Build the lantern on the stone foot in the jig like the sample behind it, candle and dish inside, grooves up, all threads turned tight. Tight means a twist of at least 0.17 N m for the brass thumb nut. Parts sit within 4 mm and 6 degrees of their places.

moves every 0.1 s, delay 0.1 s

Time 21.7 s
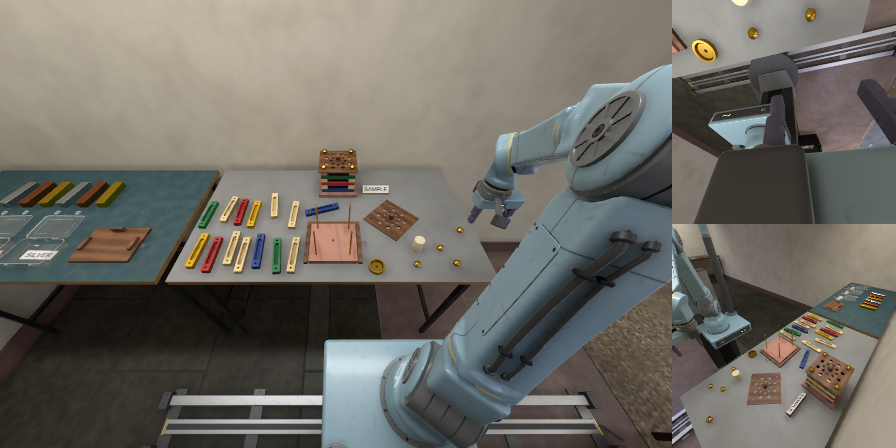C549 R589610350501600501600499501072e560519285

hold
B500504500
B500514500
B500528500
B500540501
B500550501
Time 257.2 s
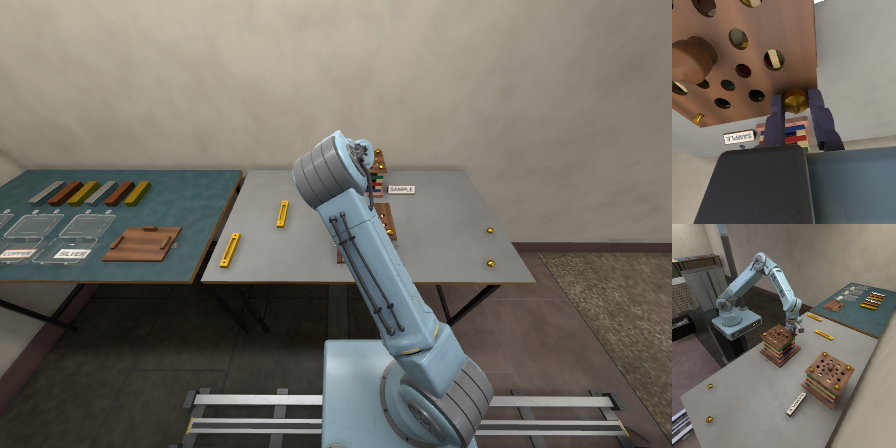C549 R511638393500600500402500520024e492554322

R500500498500521500500
R501500498
hold
hold
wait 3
R500495500
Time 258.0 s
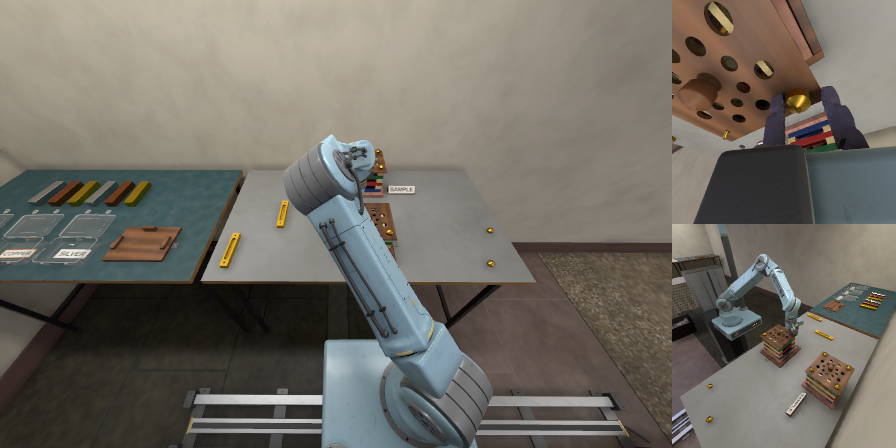C549 R512638392500600500407500538037e490555321

R501488500
R502475500500499500500
R504465499500496500496
R514468495500488500500
R527480492500478500500
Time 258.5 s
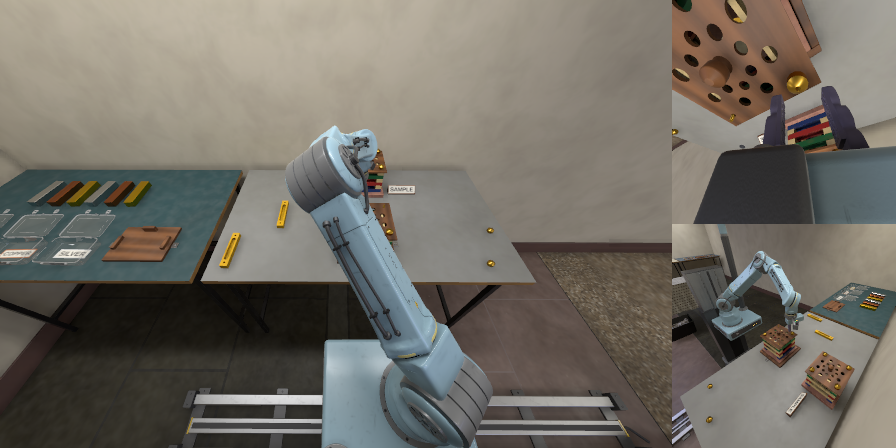C549 R513627392499600500406499533034e495548317

R540497489500466500500
R549510485500458500500
R554516483500455500500
R555517483500454500500
R554518484500454500500
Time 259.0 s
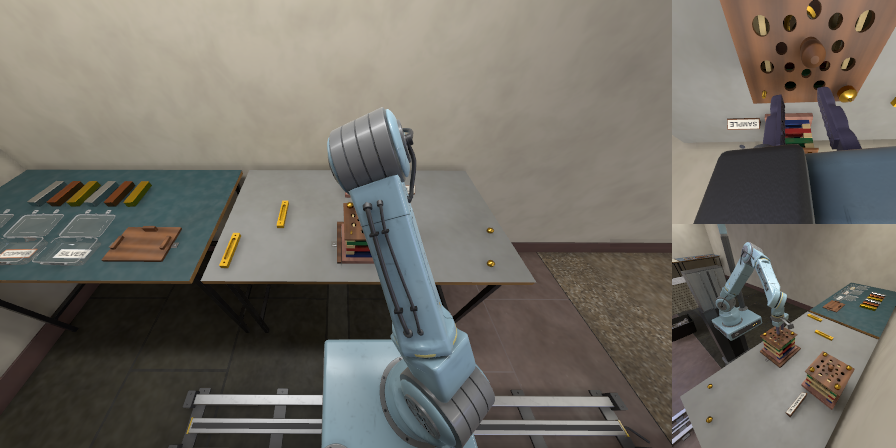C549 R537629385500600500407500464033e514538318

R554519484499454501500
R554519483499453501500
R553519483500454500500
R553518484501454500500
R554519484500454500500
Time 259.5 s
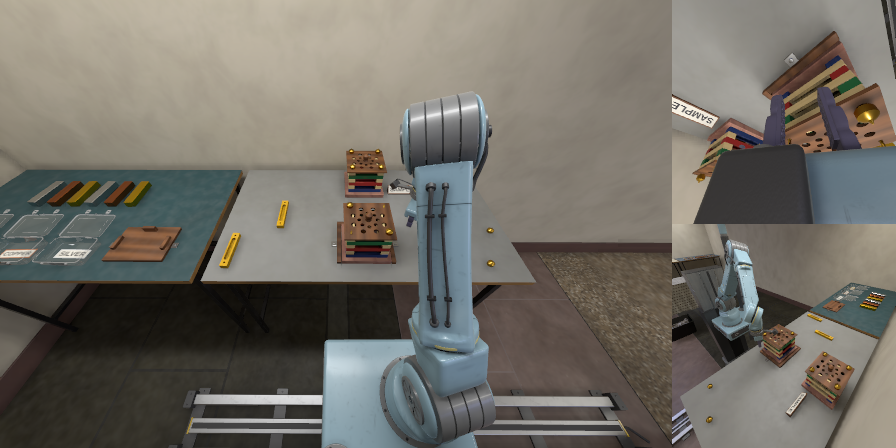C549 R567639376500600500467500406033e540536321

R554519484500454500500
R554519484500454500500
R555518483500454500500
R554518484500454500500
R554519484500453501500
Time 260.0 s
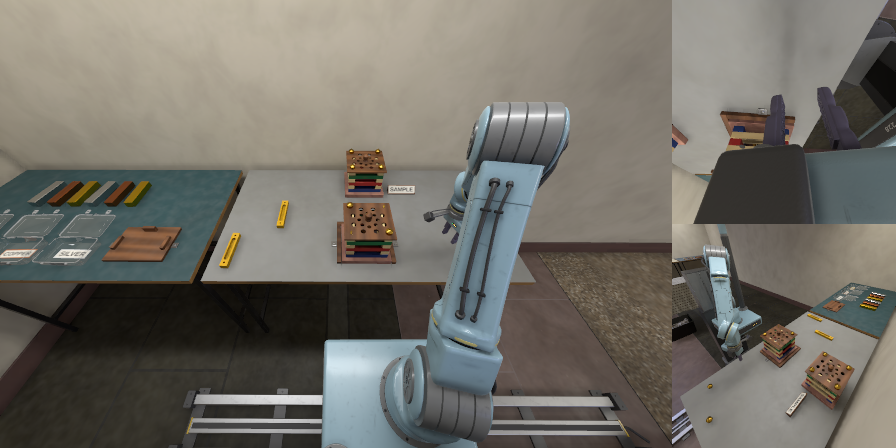C549 R599650367501600500558500418033e567540322

R554519484500454501500
R553519484501456500500
R552518484501459500500
R544515486501469500500
R534512489501481500500
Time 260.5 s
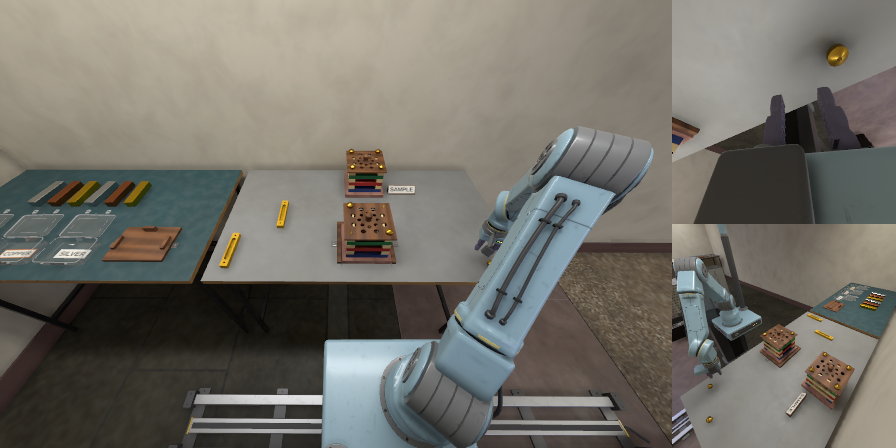C549 R625659359500600500597500477033e593549316

R520507494500491499500
R509504497500497499500
R503501500
R501500500500500500500
hold
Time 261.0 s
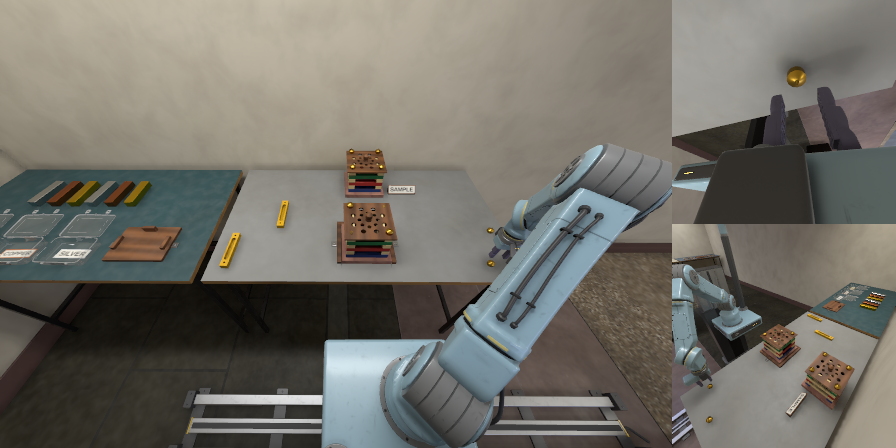C549 R633662357500600500599500489033e597551315

hold
R499503499
R499508499
R499515499
R500520498
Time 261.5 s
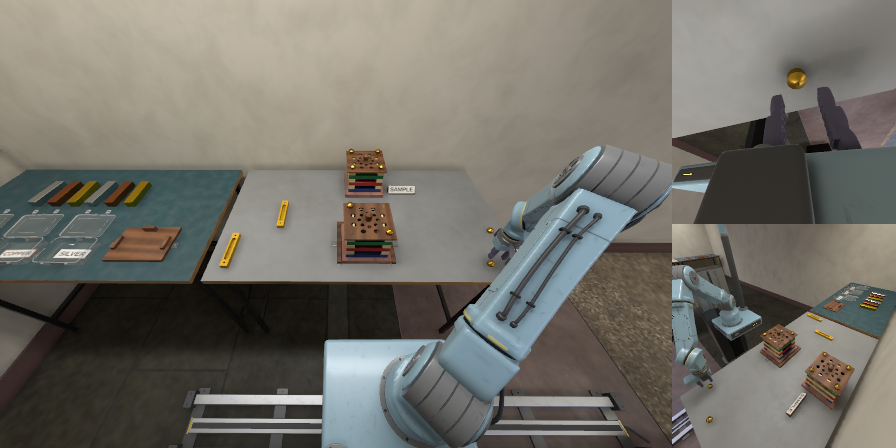C549 R633666357500600500599500489033e598553316

R500521498
R501518499
R501513500
R501507500500500500482
R501503500
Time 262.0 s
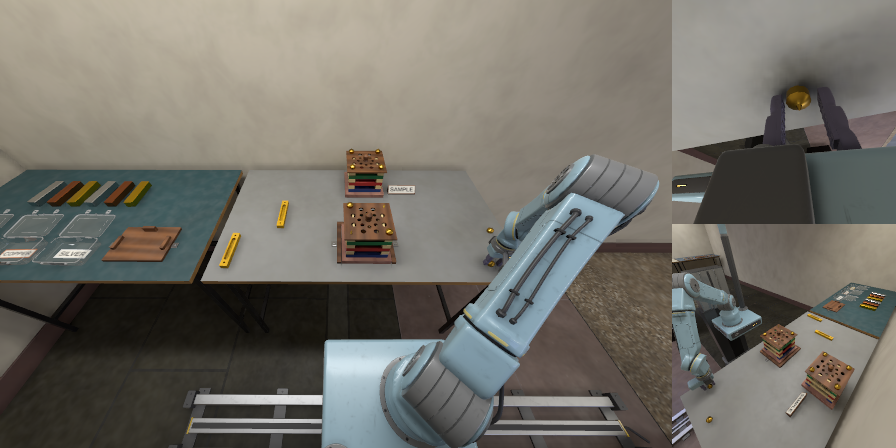C549 R633674356500600500599500490028e601558318

hold
R501500500
hold
hold
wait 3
R500495500
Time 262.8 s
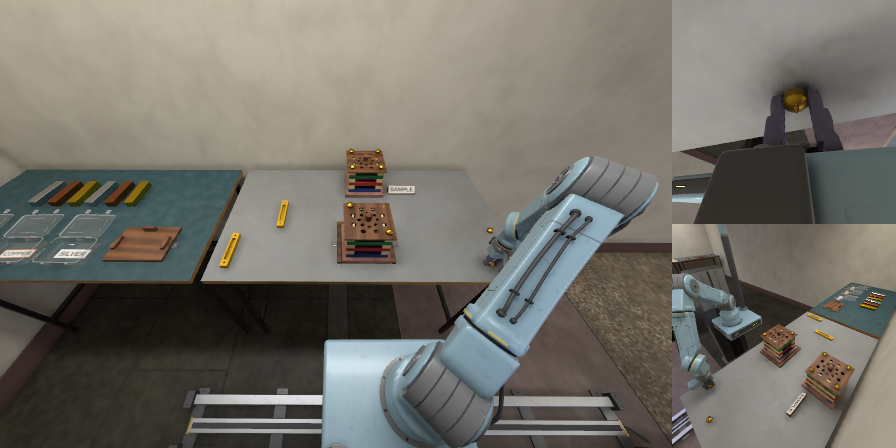C549 R633674356500600500599500490024e601558318

R500487500
R499471500
R496459500500497500500
R486455501500488500500
R473460502500478500500
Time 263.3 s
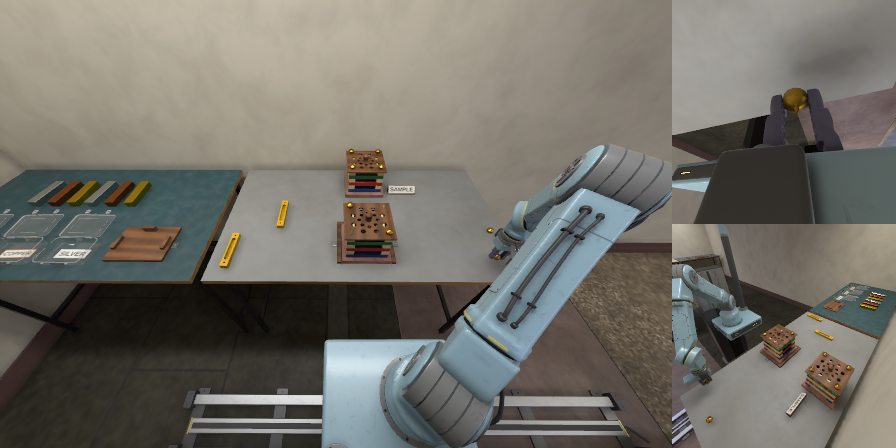C549 R631658356500600500600500497024e596548313

R457469502500465500500
R447478502500456500500
R442482503500452501500
R440483503500451501500
R440483502500452500500
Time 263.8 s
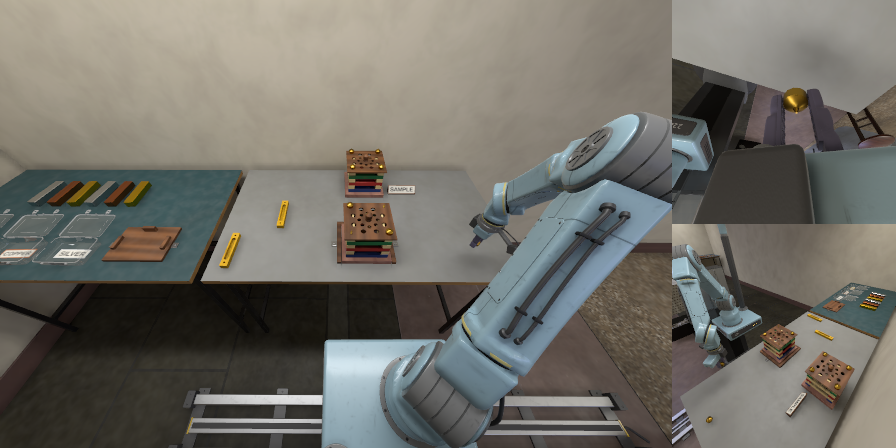C549 R599644357500600500565500576024e583535305

R440483502500452500500
R440483502500451501500
R440483503500451501500
R440483503500452501500
R440483503500451501500
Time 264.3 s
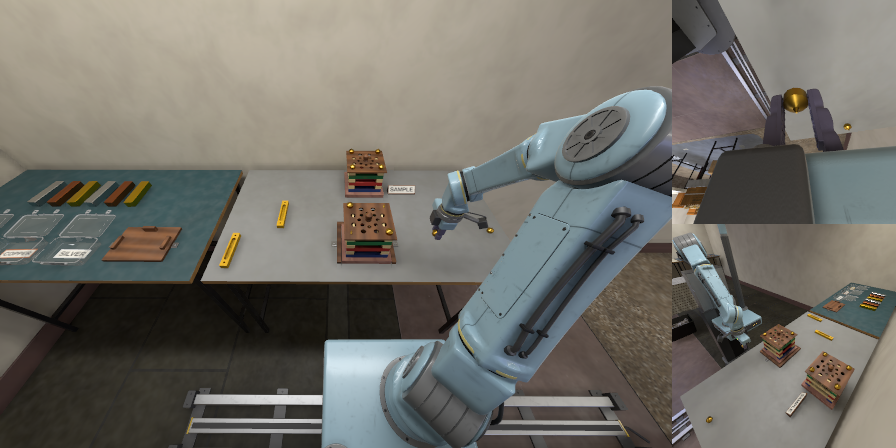C549 R567635358500600500479500598024e572528300

R440485503500450501500
R439487503500450501500
R439492503500451500500
R439497503500451500500
R439501504500451501500
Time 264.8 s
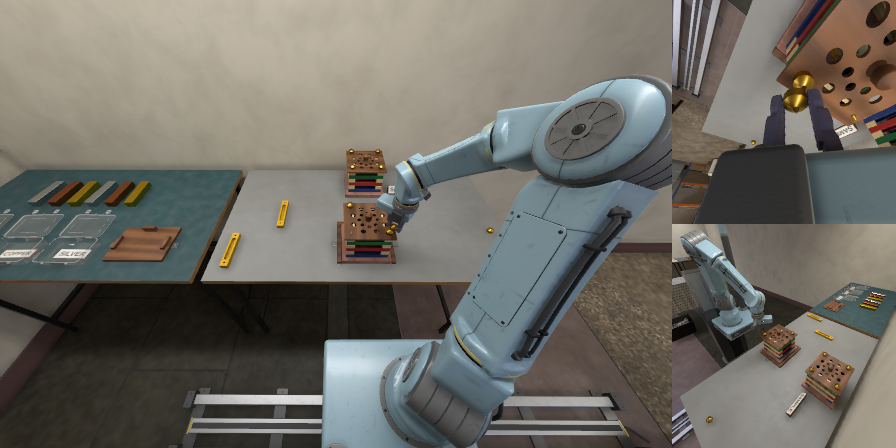C549 R537630360501600500413501549024e565527304

R441504503500455501500
R450506503500466501500
R459506502500476501500
R476504501500488500500
R489501500500496500500
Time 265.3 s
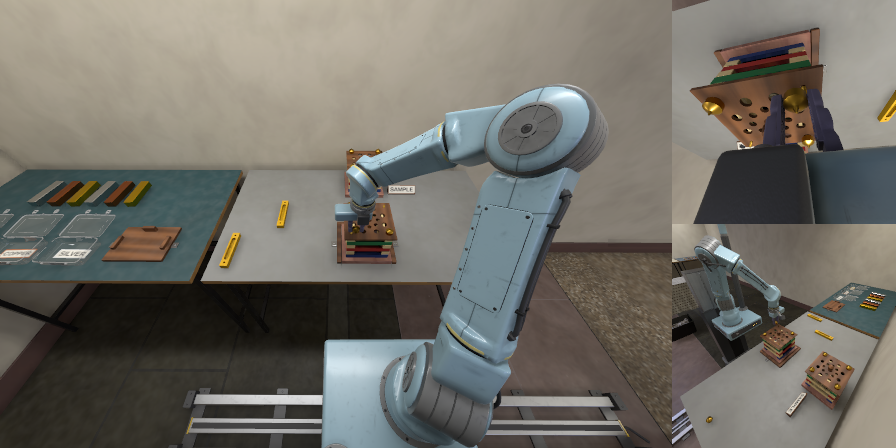C549 R513633360500600500400500494024e559533315

R497500501
hold
hold
hold
R500501503
R499502507500501500500
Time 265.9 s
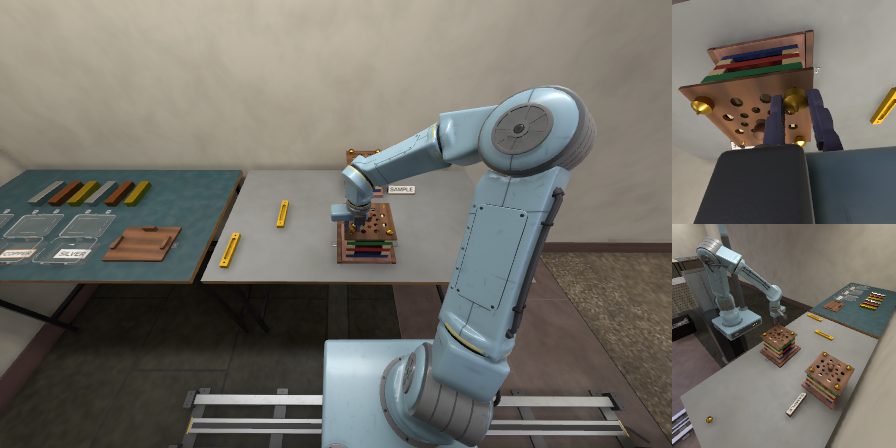C549 R512633361500600500400500493024e559533316

R499504507
R499505505
R500506502
R500506501
R500504500
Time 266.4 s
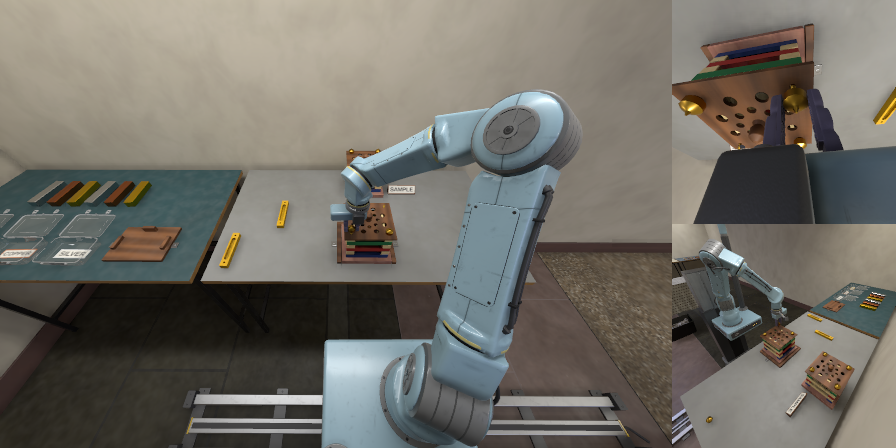C549 R511636363500600500400500494024e558536319

R500504500
hold
hold
hold
R500502500
R500505500500502500500
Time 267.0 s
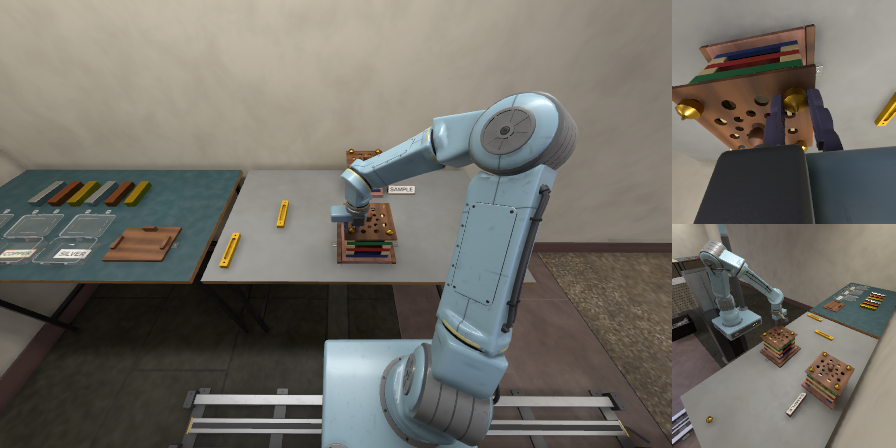C549 R511637363500600500400500494024e558536320

R500504498500514500500
R499501497500529500500e495497497
R499501495500542500500
R498501495500551500500
R497501495499556499500
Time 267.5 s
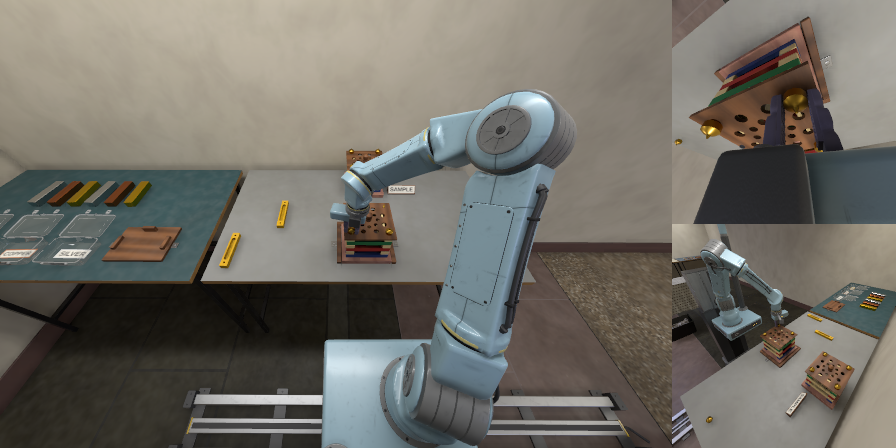C549 R511638362500600500409500541024e554534317

R496501496499556500500
R495501497500555500500
R495501498500555499500
R494501499499556499500
R494501500499557499500
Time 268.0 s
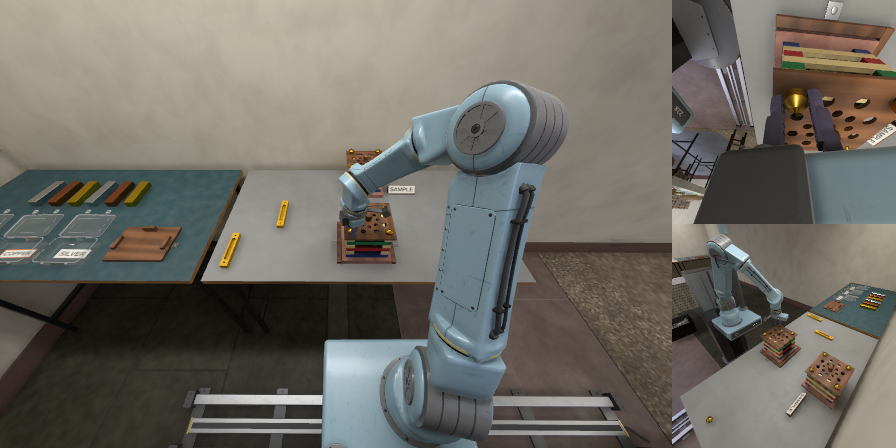C549 R509638360500600500501500600024e544530313

R494501501500558499500
R495501502500558500500
R496500504500558500500
R496500504499557499500
R498500505499558499500
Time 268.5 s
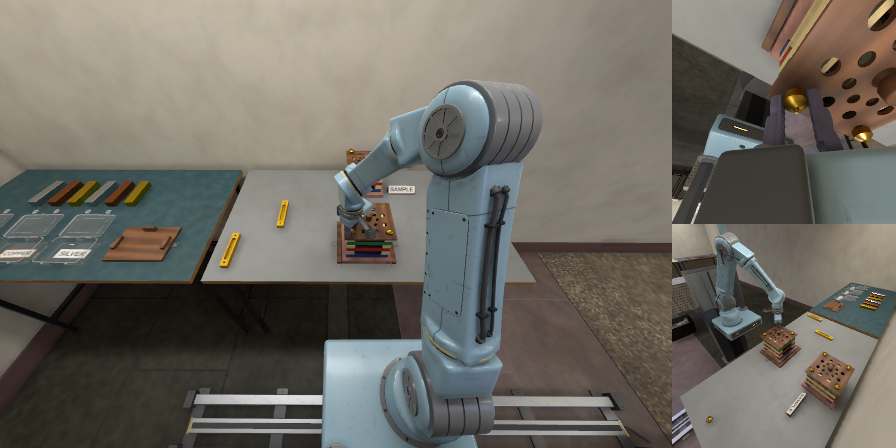C549 R506638361500600500583500556024e533529311

R499500505500558500500
R500500505500558499500
R501500505500558499500
R502500505500559499500
R504500504500558499500
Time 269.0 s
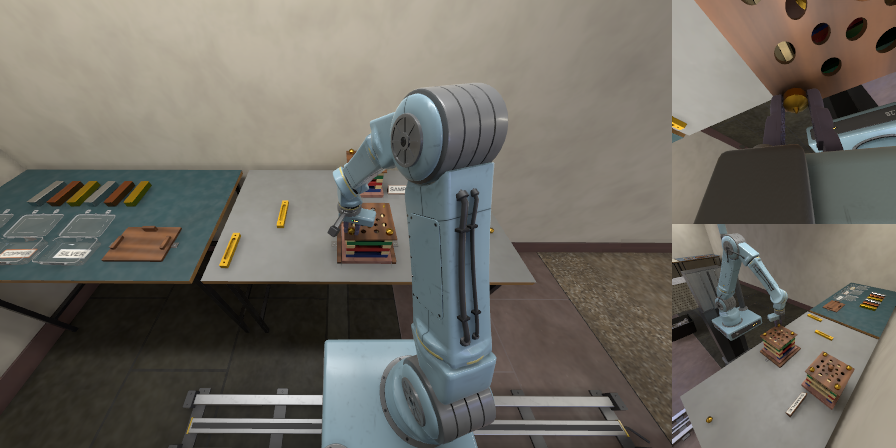C549 R506638364500600500588500452024e524530309

R505500503500558500500
R505500502499558500500
R506500501499558499500
R506500500500557499500
R506500498500557499500
